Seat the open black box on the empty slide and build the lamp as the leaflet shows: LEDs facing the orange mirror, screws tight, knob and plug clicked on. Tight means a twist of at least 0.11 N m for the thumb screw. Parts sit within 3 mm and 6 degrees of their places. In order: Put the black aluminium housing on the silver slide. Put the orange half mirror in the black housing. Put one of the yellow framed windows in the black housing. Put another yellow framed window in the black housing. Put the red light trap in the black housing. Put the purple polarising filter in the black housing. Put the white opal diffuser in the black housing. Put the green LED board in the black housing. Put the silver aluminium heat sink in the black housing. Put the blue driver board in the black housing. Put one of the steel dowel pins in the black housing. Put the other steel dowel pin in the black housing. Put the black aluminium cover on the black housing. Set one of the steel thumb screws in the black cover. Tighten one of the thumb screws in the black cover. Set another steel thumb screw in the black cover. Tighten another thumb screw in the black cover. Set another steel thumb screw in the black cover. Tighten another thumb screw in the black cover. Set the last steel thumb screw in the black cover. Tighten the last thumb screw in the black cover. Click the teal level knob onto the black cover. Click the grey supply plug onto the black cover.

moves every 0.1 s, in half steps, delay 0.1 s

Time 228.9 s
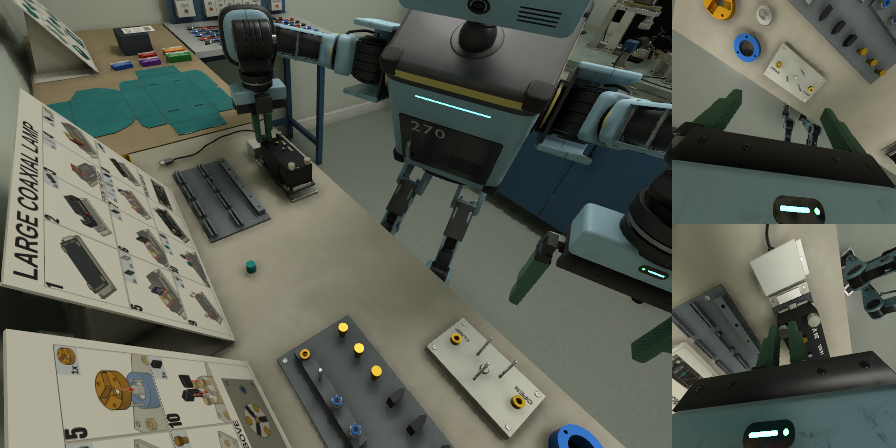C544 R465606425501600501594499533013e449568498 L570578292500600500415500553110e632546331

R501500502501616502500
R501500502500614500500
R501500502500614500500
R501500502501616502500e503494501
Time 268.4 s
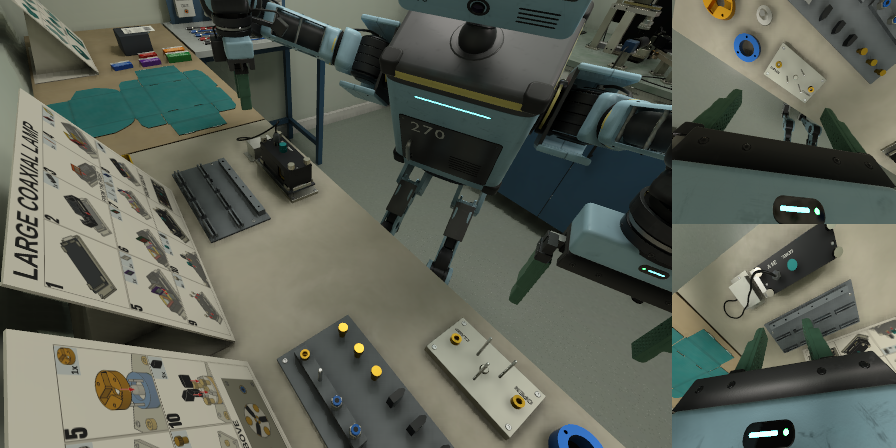C544 R458580417500600499533499406050e450554489 L570578292500600500415500553110e632546331

hold
hold
hold
hold
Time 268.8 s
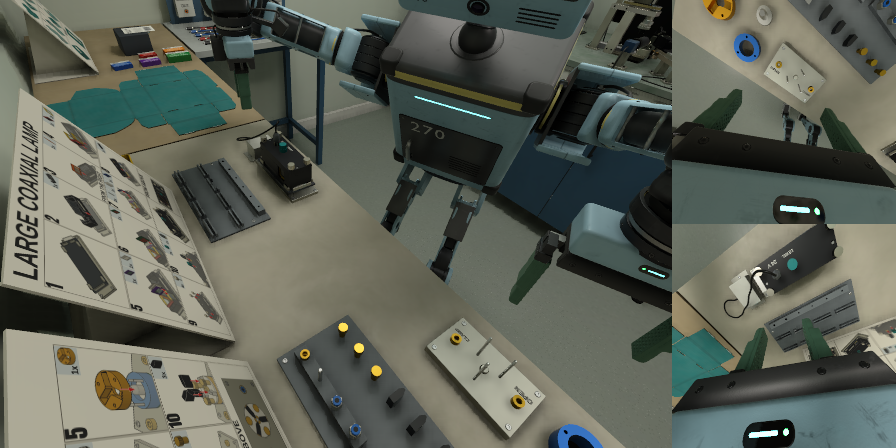C544 R458579417500600500533499406050e450554489 L570578292500600500415500553110e632546331

hold
hold
hold
hold
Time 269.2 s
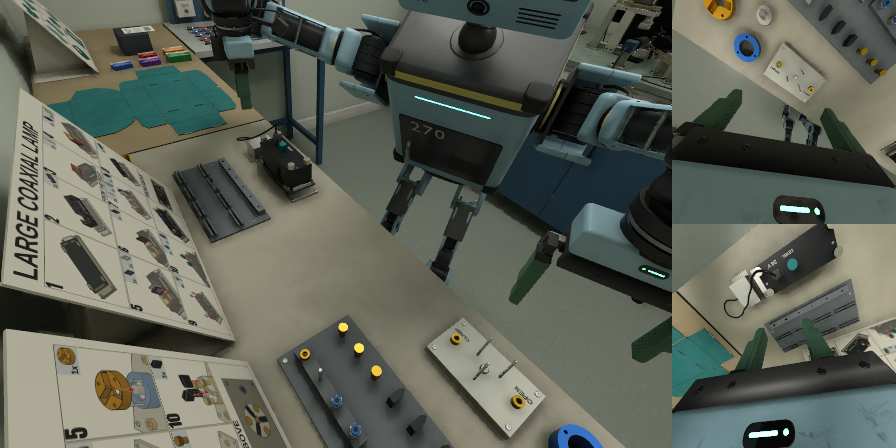C544 R458579417500600500533500406050e450554489 L570578292500600500415500553110e632546331

done
